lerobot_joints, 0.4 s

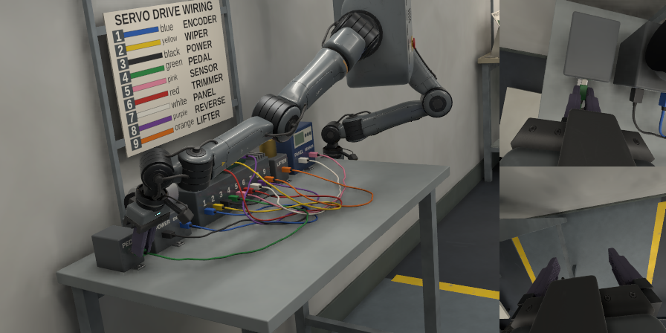R joints -39 4 -6 121 12 -76 13, 221 -238 667, 9 -2 -100, -29 -96 -1, 94. L joints 44 45 60 29 -39 -84 -48, 473 769 872, 39 -14 -91, -33 -95 0, 13. Torso joints 398. Base. Camera -197 2014 1411, 29 -92 -27, -96 -27 -11
{"right_j1.pos": -38.9, "right_j2.pos": 3.8, "right_j3.pos": -6.4, "right_j4.pos": 120.8, "right_j5.pos": 11.9, "right_j6.pos": -76.3, "right_j7.pos": 12.8, "right_grip.pos": 100, "left_j1.pos": 44.2, "left_j2.pos": 45.1, "left_j3.pos": 60.3, "left_j4.pos": 29.2, "left_j5.pos": -39.1, "left_j6.pos": -83.9, "left_j7.pos": -48.3, "left_grip.pos": 14, "t1.pos": 397.8, "forward.pos": 0.0, "left.pos": 0.0, "turn_left.pos": 0.0}

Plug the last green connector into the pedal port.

{"right_j1.pos": -38.6, "right_j2.pos": 3.8, "right_j3.pos": -6.4, "right_j4.pos": 120.7, "right_j5.pos": 11.9, "right_j6.pos": -76.5, "right_j7.pos": 12.8, "right_grip.pos": 100, "left_j1.pos": 45.7, "left_j2.pos": 45.0, "left_j3.pos": 58.1, "left_j4.pos": 28.0, "left_j5.pos": -37.3, "left_j6.pos": -83.0, "left_j7.pos": -48.8, "left_grip.pos": 0, "t1.pos": 397.9, "forward.pos": 0.0, "left.pos": 0.0, "turn_left.pos": 0.0}
